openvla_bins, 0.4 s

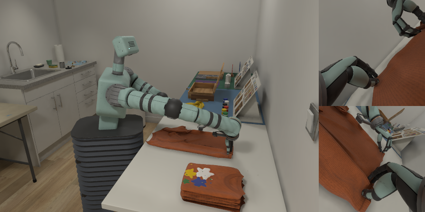R 361 235 1250, 0 96 29, 37 -27 89, 28, tips 13 19 104, 18 60 105, 3 60 105. L 411 168 1428, 59 81 -1, -66 49 56, 2, tips 13 -32 105, 17 -47 106, 3 -47 105. Base. Camera 690, -3 -94 -35

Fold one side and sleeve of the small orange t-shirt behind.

128 128 128 128 128 128 59 128 132 128 128 124 128 128 123 128 128 128 128 128 128 128 46 128 128 128 128 128 128 128 128 128 128 128 128
